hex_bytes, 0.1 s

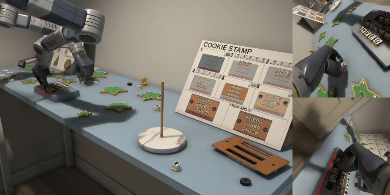R -457 429 1338, 16 96 22, -71 -5 71, 3, tips 16 35 124, 15 62 125, 6 45 62, -11 43 56, -22 42 51. L -310 450 1475, -1 100 -1, -69 0 72, 15, tips 15 -25 124, 15 -68 125, 7 -43 74, -10 -40 66, -22 -39 59. Base. Camera 473, 0 34 94, 100 0 0

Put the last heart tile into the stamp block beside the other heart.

7FB8087D9800800800EF37FE7EB8027FF8128018008008008008008008008008007FF800805800800800E5E8017EB800801817800800800800800800800800800800800800800
